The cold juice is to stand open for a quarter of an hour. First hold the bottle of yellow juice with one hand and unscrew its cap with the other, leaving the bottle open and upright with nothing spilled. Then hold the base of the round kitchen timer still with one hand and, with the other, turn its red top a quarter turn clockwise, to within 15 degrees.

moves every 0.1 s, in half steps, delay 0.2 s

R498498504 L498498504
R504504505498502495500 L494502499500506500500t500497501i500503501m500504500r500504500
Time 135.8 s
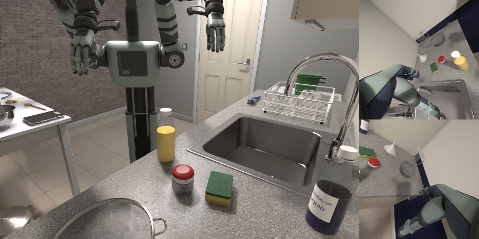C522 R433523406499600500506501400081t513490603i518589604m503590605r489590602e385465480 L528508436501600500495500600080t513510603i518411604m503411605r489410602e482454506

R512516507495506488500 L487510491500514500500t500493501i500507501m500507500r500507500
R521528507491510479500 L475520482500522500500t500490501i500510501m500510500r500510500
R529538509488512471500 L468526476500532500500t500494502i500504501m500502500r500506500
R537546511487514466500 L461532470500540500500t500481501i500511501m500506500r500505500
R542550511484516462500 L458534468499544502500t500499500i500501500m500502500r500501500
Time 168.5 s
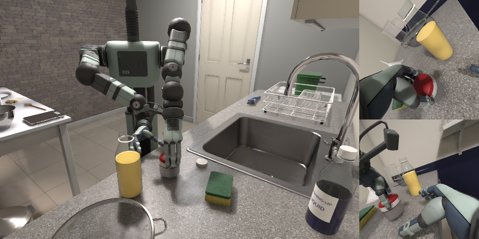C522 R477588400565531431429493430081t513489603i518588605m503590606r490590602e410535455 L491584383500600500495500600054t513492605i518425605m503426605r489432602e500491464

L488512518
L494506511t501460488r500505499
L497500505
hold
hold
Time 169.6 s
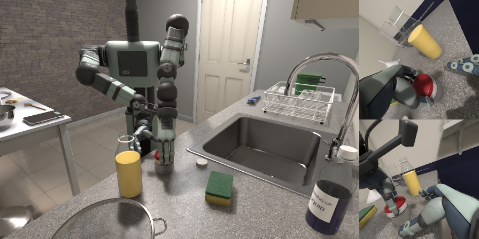C522 R477588401565531431429493430081t513489603i518588605m503590606r490590602e410535455 L488586387500600500495500600054t512492605i518425605m504425605r489431602e498490465

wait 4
Lt504459488i498526497r500505499
hold
hold
Lt504459488r500503500
hold
hold
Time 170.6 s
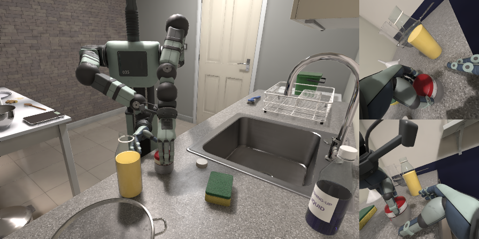C522 R477588401565531431429493430081t513489603i518588605m503590606r490590602e410535455 L488586387500600500495500600054t512492605i517425605m504426605r489432602e498490465

hold
hold
R501500498t500503501i500499500m500497500r500497500 Lt503463491i500523498m501514498
R506502494 Lt501482498i500511500m500506499r500501500
R509504491t500502501 Lt499500500i499500500m500500501r500499500
R510504490 Lt500501500i499499500m500499500
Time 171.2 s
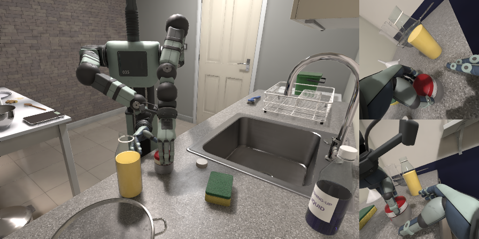C522 R478589400565531431429493430081t513491603i518586605m503588605r490588602e410535455 L488586387500600500495500600054t513493605i517425605m504426605r489432602e498490465

R511506488i500503499 Lr500499500
R513506489 L498500504500496500500t500499500i500499500m500499500r500499500
R513504489 L499498502500484500500t500501500i500498500m500498500r500497500
R511504488 L499498502498470499500t500504499i500494500m500494500r500493500
R510504485 L497498501498456499500t500509499i500493500m500491500r500490500
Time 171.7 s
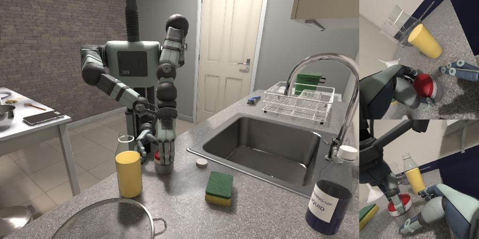C522 R482590396565531431429493430081t513492604i518584606m503587606r490587602e415535457 L488586387500600501492500600059t513495604i517423605m503424605r489430602e498490465

R512504486 L497498501500442500500t500510500i501491499m500490500r500489500
R511504488 L499498502500432500500t500507500m500494500
R510502490 L497496501501426498500t500502501m500498500
R509502491e509518509 L499496502501428498500t500499500i500501500m500501499
R509502491e505518507 L499498502498436499500m500502500
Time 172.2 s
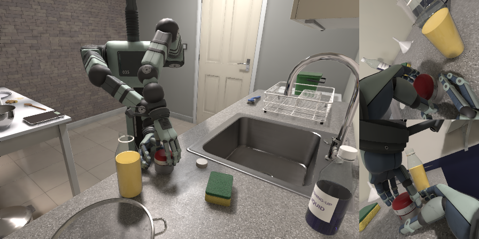C522 R486592392565531431429493430081t513492604i518584606m503587606r490587602e420537460 L489586387500600500444500583080t513506604i518412605m503413606r489418602e489494463

R505500491e506512506 L499498502498448499500i500502501m500503500
R505498496e506510506 L499498502501458498500i500502501
R504498497e504510505 L501498503501470498500i500503500m500502500
R503500499e504510505 L498498504498482499500i500503500
R502500501e503510504 L500498504498492499500
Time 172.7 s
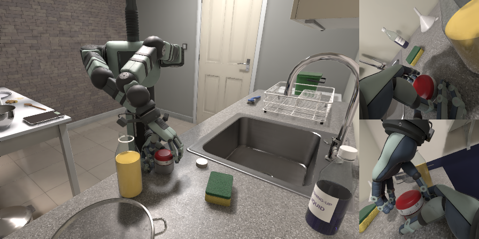C522 R488593389565531431429493430081t513492604i518584606m503587606r490587602e422540461 L489586387500600501410500543076t513504604i518415605m503416605r489417602e476510461

Re499510502 L500496504500496500500
Ri500503499
Lt502502500
Ri500503499 L500498504t502503500
hold
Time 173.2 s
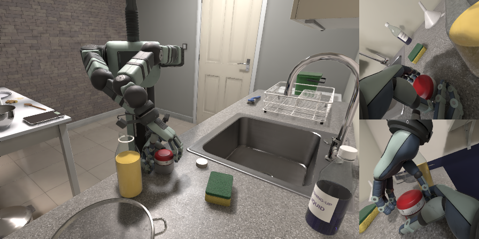C522 R488593389565531431429493430081t513492604i518586605m503587606r490587602e421541461 L488586387500600500407500537073t512503605i518417605m503417605r489417602e473515461

Ri500502499 Lt502503500
R499502502
R499508502
R500510504 Lt503503499
R500510504i500503498
R498496504i500503498
Ri500503498 Lt503504499
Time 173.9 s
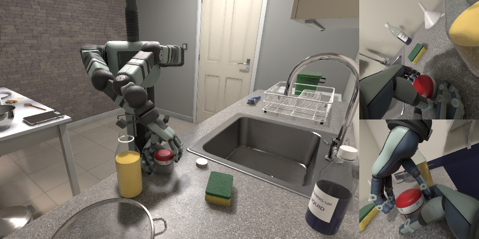C522 R488594388565531431429493430081t513492604i518585605m503587606r491587602e422543462 L488586387500600500407500537074t512504605i518417605m503417605r489417602e473515461

Ri500503498r497499500
Ri500504498
Ri501505497
Ri501505497
R503498504t500505501i501499500m500497500r500496500 Lt501497500i500504500m500503500r500504500
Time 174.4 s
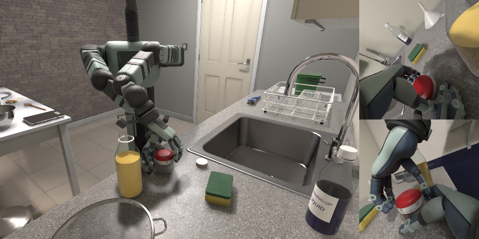C522 R488594388565531431429493430081t513492604i517587605m503587606r490587602e422542461 L489586387500600500407500537075t512505604i518417605m503417605r489417602e473515461

Rt500506501i500496501m500496500r500494500 L499500506t500494500i500505500m500505500r500505500
R503496504i500496500m500496499 L499500506500502500500i500505500m500505500r500505500
Rt500504500m500496500r499494500 Lt501495500i500505500m500505500r500505500
Ri500501499m500495500r499494500 L502498505t502495500i500505500m500505500r500505500
R498498504t500502499m500495500r500494500 Lt502494500i500505500m500505500r500505500
Rt500502499i500507498m500495500r500494501 Lt501495500i500505500m500505500r500505500
